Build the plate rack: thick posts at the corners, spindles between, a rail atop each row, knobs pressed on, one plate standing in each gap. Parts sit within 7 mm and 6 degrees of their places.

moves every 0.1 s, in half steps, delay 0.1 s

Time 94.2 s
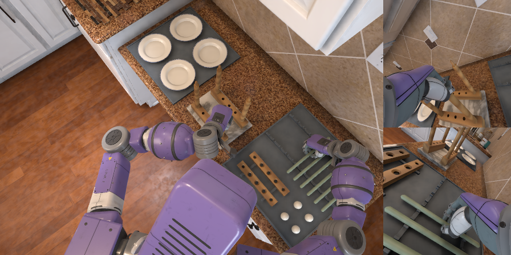C570 R612771318509599487440516578008t515535624i524558626m506558626r490540564e599706241 L520719334508597521465522409000t535435602i520458563m506460564r490462559e435701308

R502488503r500500497 L498522501
R500474503r500500497e510482490 L497500502
R489458505505498497500r500500497e517474478 L493464507496502501500i501501500
R475450506510498490500 L483432514498502497500i501501500
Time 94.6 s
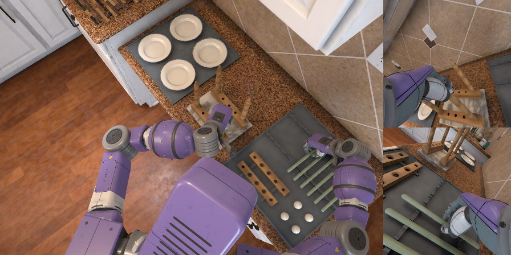C570 R612768318510599488440516578007t515535624i523557625m507557625r490540560e600704240 L520718334507598518465519408000t535435602i521458564m505460565r490462559e436700309

R451450507517496483500t500510497r500501497 L459428532497506492500m500500499
R432456511523494477500 L436446552496508488500i500499500
R422460514527494476500 L421468565496510483500m501499499
R420460515530494474500r500501499 L414482568496512483500i499499500
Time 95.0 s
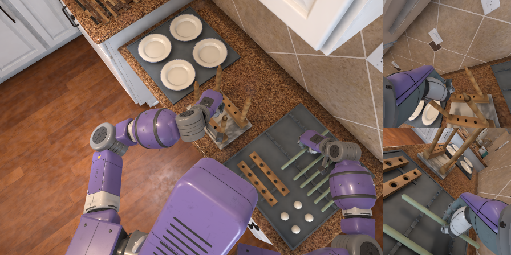C570 R602757321524597502439514578007t515535624i523557625m507557625r490541557e604699231 L510705342514598516462520410000t535435602i521458564m505460564r490462559e428695309

R422462514529492475500 L414502565496512483500e406512471
R423464512529492475500 L414516565496510483500e413514466
R423464515529492475500 L413528564497510482500e419518462
R423462515529492472500 L411534565497512482500
